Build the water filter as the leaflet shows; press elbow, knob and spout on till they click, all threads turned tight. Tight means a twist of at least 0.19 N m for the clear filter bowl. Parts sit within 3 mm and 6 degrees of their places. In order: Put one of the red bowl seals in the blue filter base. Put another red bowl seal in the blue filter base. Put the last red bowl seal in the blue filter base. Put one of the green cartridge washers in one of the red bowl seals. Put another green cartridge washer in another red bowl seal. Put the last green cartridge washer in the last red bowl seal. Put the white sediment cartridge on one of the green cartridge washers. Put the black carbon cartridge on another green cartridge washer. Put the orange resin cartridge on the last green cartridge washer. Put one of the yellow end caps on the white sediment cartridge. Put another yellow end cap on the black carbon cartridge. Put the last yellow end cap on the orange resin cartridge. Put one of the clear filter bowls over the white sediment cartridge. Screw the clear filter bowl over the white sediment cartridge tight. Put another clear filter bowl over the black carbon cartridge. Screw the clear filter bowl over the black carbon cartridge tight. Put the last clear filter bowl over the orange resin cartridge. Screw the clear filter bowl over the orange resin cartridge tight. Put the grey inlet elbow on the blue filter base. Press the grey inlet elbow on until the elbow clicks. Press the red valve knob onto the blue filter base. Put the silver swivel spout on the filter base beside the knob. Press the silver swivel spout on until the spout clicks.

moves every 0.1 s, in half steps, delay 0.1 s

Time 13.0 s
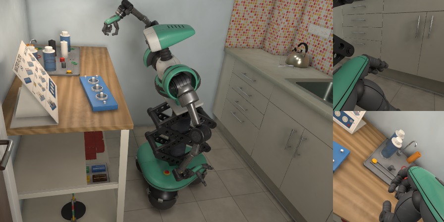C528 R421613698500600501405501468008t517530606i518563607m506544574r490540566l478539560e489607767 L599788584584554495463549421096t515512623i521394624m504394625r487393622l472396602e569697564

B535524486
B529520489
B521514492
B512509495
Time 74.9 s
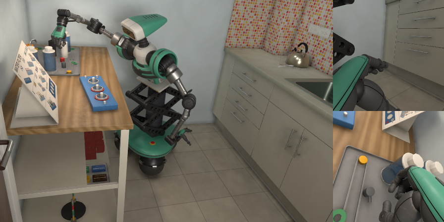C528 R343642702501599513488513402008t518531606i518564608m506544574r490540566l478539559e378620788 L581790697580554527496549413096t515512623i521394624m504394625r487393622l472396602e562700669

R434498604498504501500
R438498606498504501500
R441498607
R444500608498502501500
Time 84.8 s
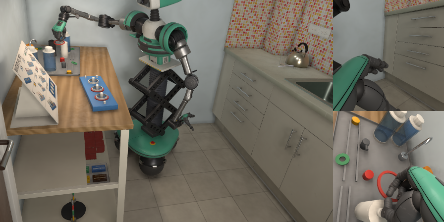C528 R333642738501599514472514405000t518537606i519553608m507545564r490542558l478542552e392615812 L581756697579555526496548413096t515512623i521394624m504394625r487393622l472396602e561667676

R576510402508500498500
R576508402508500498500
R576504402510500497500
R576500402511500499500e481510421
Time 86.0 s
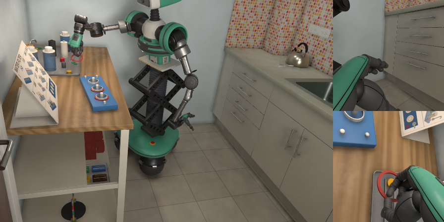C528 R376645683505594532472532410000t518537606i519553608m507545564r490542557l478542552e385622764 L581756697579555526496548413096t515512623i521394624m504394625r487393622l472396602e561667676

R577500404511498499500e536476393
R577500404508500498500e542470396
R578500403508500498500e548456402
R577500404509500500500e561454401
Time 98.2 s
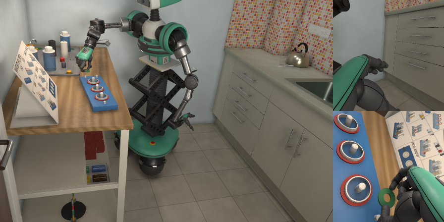C528 R398652631496600502467500406020t517522607i517570608m506545564r490541558l479541552e393610739 L581756697579555526496548413096t515512623i521394624m504394625r487393622l472396602e561667676

R532486438497520495500
R515494469
hold
R498500501498502501500
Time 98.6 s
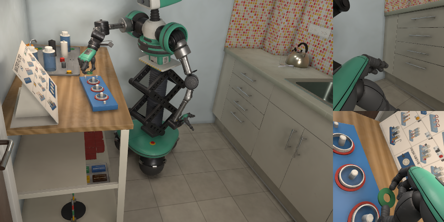C528 R404649620500600501456501410020t517522607i517570608m506545564r490541558l479541552e403608726 L581756697579555526496548413096t515512623i521394624m504394625r487393622l472396602e561667676

hold
hold
hold
B500503500
B502512500
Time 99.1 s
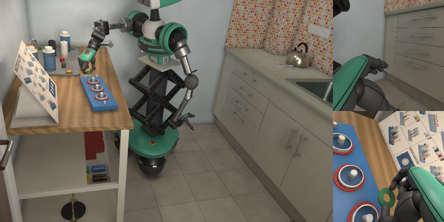C528 R404650620499600500455500411020t517522607i517570608m506545564r490541558l479541552e403608726 L581756697579555526496548413096t515512623i521394624m504394625r487393622l472396602e561667676

B503525500
B505539500
B506549500
B508556500
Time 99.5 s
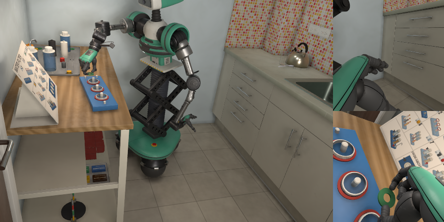C528 R407649616500600500455499411020t517522607i517570608m506545564r490541558l479541552e408608719 L584756692580554526496548412096t515512623i521394624m504394625r487393622l472396602e566667669

B508559500
B508558500
B507554500
B506547500
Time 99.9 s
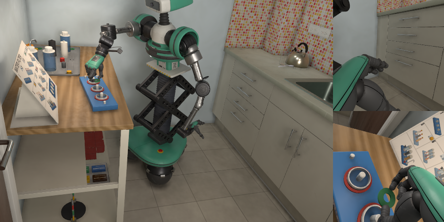C528 R421650593499600500455500411020t517522607i517570608m506545564r490541558l479541552e421608699 L599756670579555527496548413096t515512623i521394624m504394625r487393622l472396602e579667649

B504536500
B503523500
hold
hold
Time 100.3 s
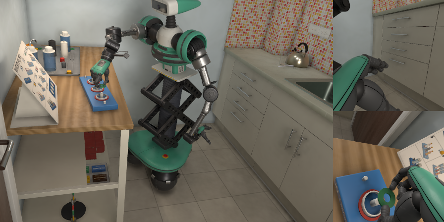C528 R431650580499600501455500410020t517522607i517570608m506545564r490541558l479541552e429608686 L608757657579555527496549413096t515512623i521394624m504394625r487393622l472396602e587667636

hold
hold
hold
hold
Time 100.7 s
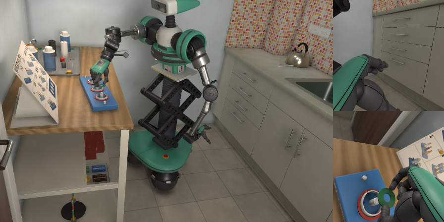C528 R430649581499600500455500411020t517522607i517570608m506545564r490541558l479541552e429608686 L607756658580555526496548413096t515512623i521394624m504394625r487393622l472396602e587667636

hold
hold
hold
hold
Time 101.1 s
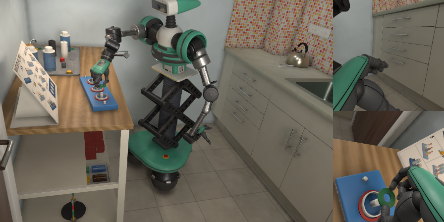C528 R430650580499600500455500411020t517522607i517570608m506545564r490541558l479541552e429608686 L608756657579555527496548413096t515512623i521394624m504394625r487393622l472396602e587667636

R500504500
R502522503
R504542507
R506536506
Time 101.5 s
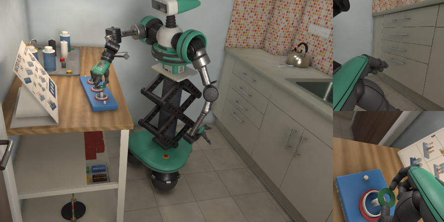C528 R430652581499600500455500411020t517522607i517570608m506545564r490541558l479541552e429609686 L608756657579555526496548413096t515512623i521394624m504394625r487393622l472396602e587667636

hold
R500500500
hold
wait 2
R497504499498500497500
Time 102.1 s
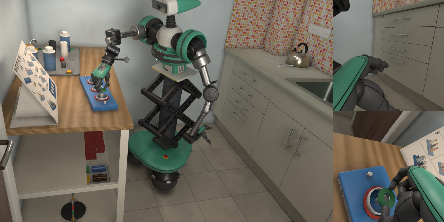C528 R431656581499600500455500411020t517522607i517570608m506545564r490541558l479541552e429611687 L608756657579555526496548413096t515512623i521394624m504394625r487393622l472396602e587667636

R494512497497500495500
R492520498497500495500
R496524500
R500526500
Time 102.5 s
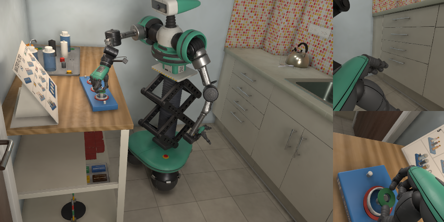C528 R430659581502600499455500411020t517522607i517570608m506545564r490541558l479541552e429613687 L608756657579555526496548413096t515512623i521394624m504394625r487393622l472396602e587667636

R502526499
R502516499
R500506500
hold
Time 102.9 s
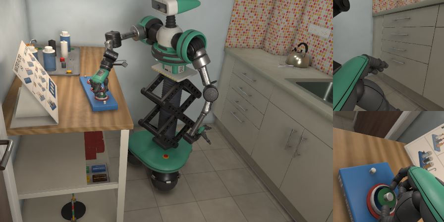C528 R430663581502600499455500410020t517522607i517570608m506545564r490541558l479541552e429615687 L608756657579555527496548413096t515512623i521394624m504394625r487393622l472396602e587667636

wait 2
Rt499502499i500496499r500501500
Rt500501500i500499500
Rt500499500i500501500r500499500
Rt500498500r500499500
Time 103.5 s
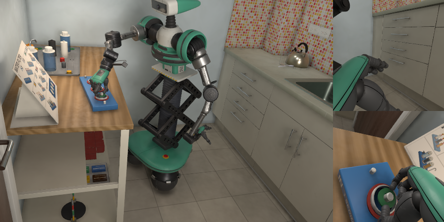C528 R430663581502600498455500411020t517522607i517570608m506545564r490542558l479541552e429615687 L608756657579555526496548413096t515512623i521394624m504394625r487393622l472396602e587667636

Rt500497500i500503500
Rt499495500i499506500m500499504r500500502l500499502
Rt499497500m500499507l500499503
Rm500499507r500499506
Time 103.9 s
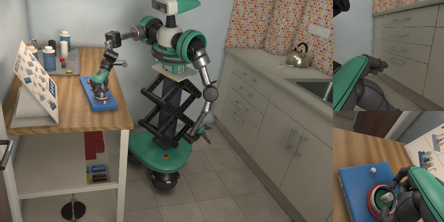C528 R430663581502600498455500411024t517519607i517573608m506544565r490541558l479541553e429615688 L608756657579555526496548413096t515512623i521394624m504394625r487393622l472396602e587667636

R498494501m500500506
R498470501r500500504l500500502
R500448500r500500502
R501454502m500500501r500500502l500500502
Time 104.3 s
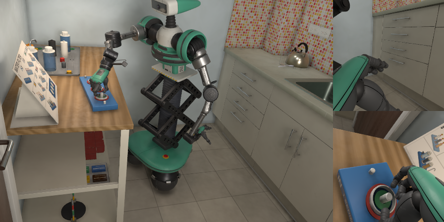C528 R430661581502600498455500411027t516518607i516576608m506543573r490540564l478540556e429615688 L608756657579555527496548413096t515512623i521394624m504394625r487393622l472396602e587667636

R503480501l500500502
hold
hold
R486490515500504500500t500498500i500502499l501500501e486490515
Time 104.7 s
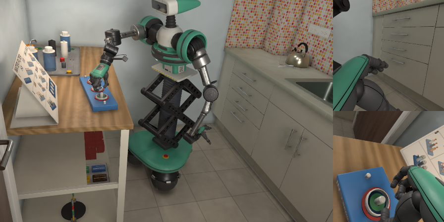C528 R430655581502600498455500410027t516518607i516576608m506543574r490540566l478540558e428612687 L608756657579555526496548413096t515512623i521394624m504394625r487393622l472396602e587667636

R470478533500510500500e472484532
R449464556500518500500
R438456569500522500500l500499501
R430450579500524500500
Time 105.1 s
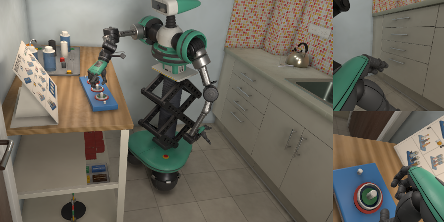C528 R425652586502600498450499413030t516516607i516578607m506543574r490540566l479540559e424610693 L608756657579555527496548413096t515512623i521394624m504394625r487393622l472396602e587667636

R430450579502524499500
R430450579502526499500e465476564
R430450579502526499500e469472563
R430448579502526499500
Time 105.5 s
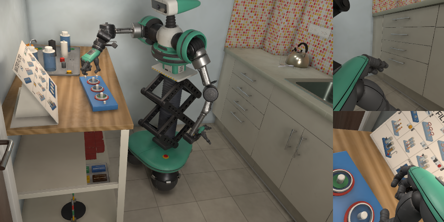C528 R411642602502600498436499423030t516516607i516578607m506543574r490540566l479539560e415607706 L607756657579555526496548413096t515512623i521394624m504394625r487393622l472396602e587667636

R430450579502524499500
R430450579503524501500
R430452579503524501500
R430450579500526500500e488476553
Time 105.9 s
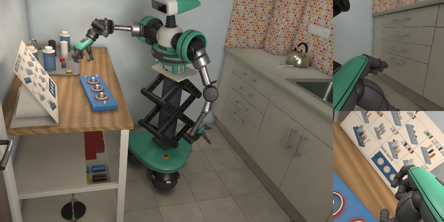C528 R397632618502600498424500436030t516516607i516578607m506543574r490540566l479539560e411602718 L608756657579555526496548413096t515512623i521394624m504394625r487393622l472396602e588667636

R430450579500526500500e491476553
R430450579502524499500e494478547
R431450578503524501500e497482543
R430450579503526501500e498480538
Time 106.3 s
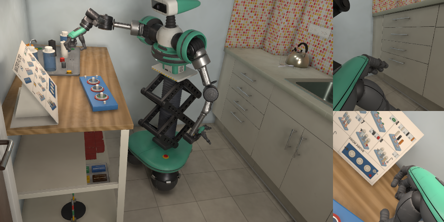C528 R383622634501600498414500450030t516516607i516578607m506543574r490540566l479539560e409598729 L608756657579555526496548413096t515512623i521394624m504394625r487393622l472396602e588667636

R432452575503524501500e500482537
R444460564500520500500
R459470546500514500500
R477484524500508500500
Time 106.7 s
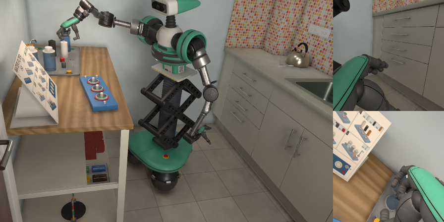C528 R370613649501600498407500464030t516516607i516578607m506543574r490540566l479539560e409595736 L608756657579555526496548413096t515512623i521394624m504394625r487393622l472396602e587667636

hold
hold
R500500500
hold
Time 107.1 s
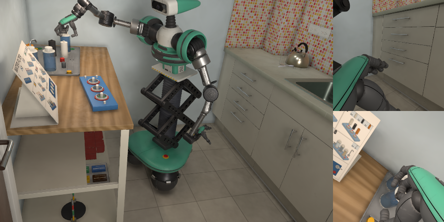C528 R368611652501600498405500468030t516516607i516578607m506543574r490540566l479539560e409594737 L608756657579555527496548413096t515512623i521394624m504394625r487393622l472396602e587667636

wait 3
R501500502
hold
hold
R500498500
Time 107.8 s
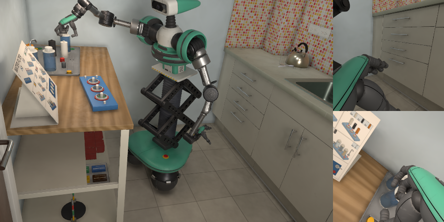C528 R368611652501600498405500468030t516516607i516578607m506543574r490540566l479539560e409595738 L608756657579555526496548413096t515512623i521394624m504394625r487393622l472396602e587667636

hold
R499506498e498514497 L501504502
R499522498502500499500e493550483 L502516503e500518500
R499546498e488586475 L504532503502500499500e499534498
R496562497e484608472 L501548502e494550497
R496562497e485608474 L500554500e491554496
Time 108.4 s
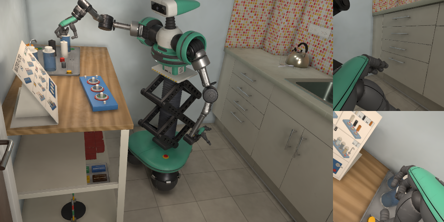C528 R368615652501600499405501468030t516516607i516578607m506543574r490540566l479539560e407603735 L608759658580554527496549413096t515512623i521394624m504394625r487393622l472396602e587670636

R497550499500502500500e488594475 L500550500e494550494
R501540502e489580476 L502544499e502542492
R504536503e490580474 L499542498e504542491
R504528503e489582467 L497538499e510538490
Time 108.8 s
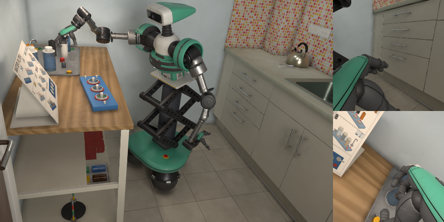C528 R367626652501600499405501468030t516516607i516578607m506543574r490540566l479539560e405623730 L608770658580554527496549413096t515512623i521394624m504394625r487393622l472396602e586680635

R504512503e493568463 L496524497498500501500e517526486
R502498503498500501500e497536474 L498508497
hold
R504496503500500500500
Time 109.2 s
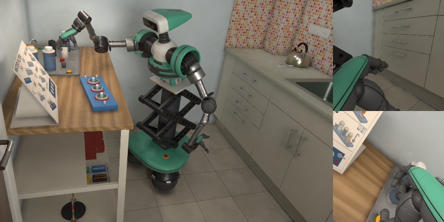C528 R367630652501600499405500468030t516516607i516578607m506543574r490540566l479539560e403636724 L607775657580554527496549413096t515512623i521394624m504394625r487393622l472396602e588685632

hold
hold
B500499500
L500500500 B499494500
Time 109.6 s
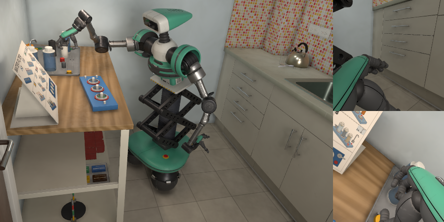C528 R368629652501600498405500468030t516516607i516578607m506543574r490540566l479539560e403636724 L608775657579555527496548413096t515512623i521394624m504394625r487393622l472396602e588685632

B497485500
B495473500
B493463500
B491454500
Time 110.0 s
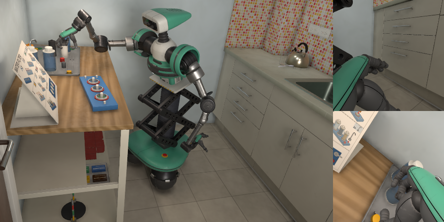C528 R366629656501600499405500468030t516516607i516578607m506543574r490540566l479539560e401636729 L605775662579555527496549413096t515512623i521394624m504394625r487393622l472396602e585685637

B489448500
B489444500
B488442500
B488441500
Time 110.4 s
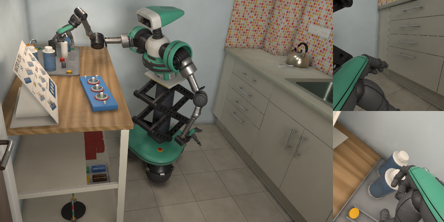C528 R355629675501600499405500468030t516516607i516578607m506543574r490540566l479539560e391636747 L595775680579555527496549413096t515512623i521394624m504394625r487393622l472396602e575685655

B489443500
B490447500
B491454500
B492462500
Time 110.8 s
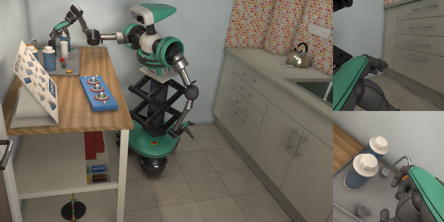C528 R343630695501600498405500468030t516516607i516578607m506543574r490540566l479539560e379636767 L583775700580555526496548413096t515512623i521394624m504394625r487393622l472396602e564685675

B494471500
B496482500
hold
hold
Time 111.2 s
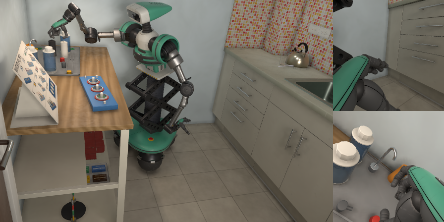C528 R337630706501600498405500468030t516516607i516578607m506543574r490540566l479539560e373636778 L577775711580555526496548413096t515512623i521394624m504394625r487393622l472396602e558685686

hold
hold
R497500504
hold
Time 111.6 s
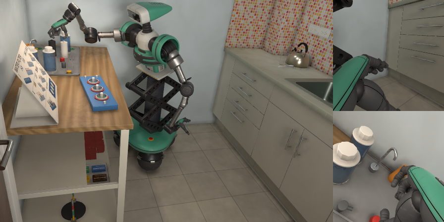C528 R337630706501600499405500468030t516516607i516578607m506543574r490540566l479539560e373636778 L577775711579555527496549413096t515512623i521394624m504394625r487393622l472396602e558685686

hold
hold
hold
hold
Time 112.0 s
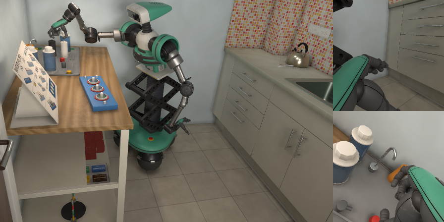C528 R337630706501600499405500468030t516516607i516578607m506543574r490540566l479539560e373636778 L577775711579555527496548413096t515512623i521394624m504394625r487393622l472396602e557685686

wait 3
Re498490508
R500498500e494470526
Re493454536
Re495448540
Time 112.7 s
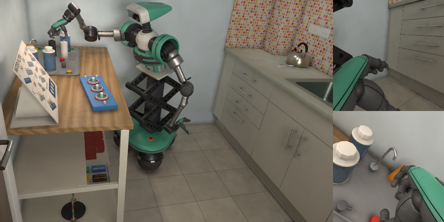C528 R337630706501600499405500468030t516516607i516578607m506543574r490540566l479539560e372633780 L577775711579555527496549413096t515512623i521394624m504394625r487393622l472396602e557685686

R502498499e498450538
Re501448534
Re503450530
R498498501500500500500e505450529
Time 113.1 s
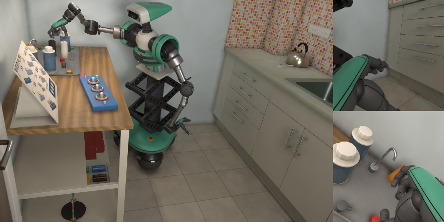C528 R337630706501600499405501468030t516516607i516578607m506543574r490540566l479539560e372623787 L577775711579555527496549413096t515512623i521394624m504394625r487393622l472396602e557685686

Re507452524
R500498500501500502500e509452525
Re511448519
R501498502e511454519
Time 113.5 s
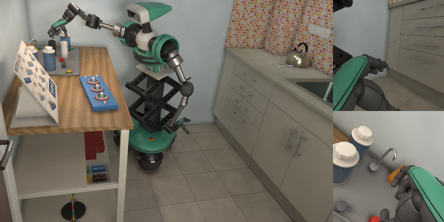C528 R337630706501600499405500468030t516516607i516578607m506543574r490540566l479539560e373613792 L577775711580555527496549413096t515512623i521394624m504394625r487393622l472396602e558685686

Re511470512
hold
hold
hold
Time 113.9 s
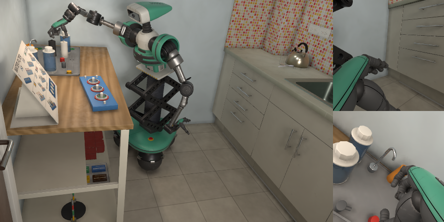C528 R337630706501600499405500468030t516516607i516578607m506543574r490540566l479539560e375606795 L577775711579555527496549413096t515512623i521394624m504394625r487393622l472396602e557685687

hold
R487498517500504500500
R470500536500510500500
R447500560500518500500
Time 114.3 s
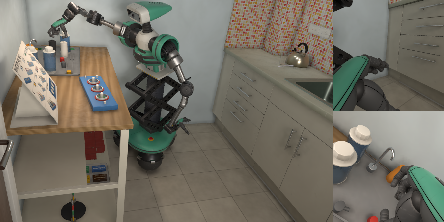C528 R336629708501600499405500470030t516516607i516578607m506543574r490540566l479539560e375607795 L577775711579555527496549413096t515512623i521394624m504394625r487393622l472396602e557685687

R435500576500524500500
R428498584500528500500
R425498583500528500500e508500530
R425500583501528502500
